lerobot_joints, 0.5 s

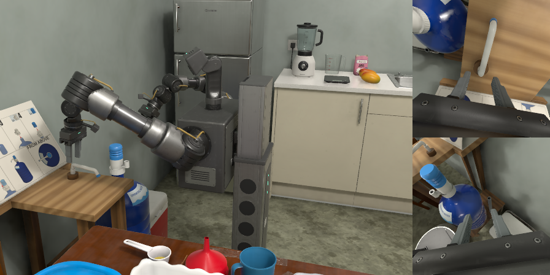R joints 108 67 -94 126 -51 7 -79, 506 -250 852, 40 58 -71, 83 -56 0, 41. L joints 129 23 -119 99 -71 26 -17, 554 205 870, 12 0 -99, -1 100 0, 45. Torso joints 485. Base. Camera -359 1429 1458, 28 -90 -33, -96 -29 1
{"right_j1.pos": 107.6, "right_j2.pos": 66.5, "right_j3.pos": -93.9, "right_j4.pos": 125.7, "right_j5.pos": -50.6, "right_j6.pos": 7.2, "right_j7.pos": -79.2, "right_grip.pos": 37, "left_j1.pos": 128.7, "left_j2.pos": 23.5, "left_j3.pos": -118.8, "left_j4.pos": 99.1, "left_j5.pos": -70.6, "left_j6.pos": 26.4, "left_j7.pos": -16.7, "left_grip.pos": 41, "t1.pos": 485.0, "forward.pos": 0.0, "left.pos": 0.0, "turn_left.pos": 0.0}

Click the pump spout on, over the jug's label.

{"right_j1.pos": 107.5, "right_j2.pos": 66.6, "right_j3.pos": -93.9, "right_j4.pos": 125.8, "right_j5.pos": -50.6, "right_j6.pos": 7.1, "right_j7.pos": -79.2, "right_grip.pos": 37, "left_j1.pos": 126.2, "left_j2.pos": 23.6, "left_j3.pos": -119.4, "left_j4.pos": 99.9, "left_j5.pos": -69.0, "left_j6.pos": 23.6, "left_j7.pos": -15.8, "left_grip.pos": 41, "t1.pos": 485.6, "forward.pos": 0.0, "left.pos": 0.0, "turn_left.pos": 0.0}
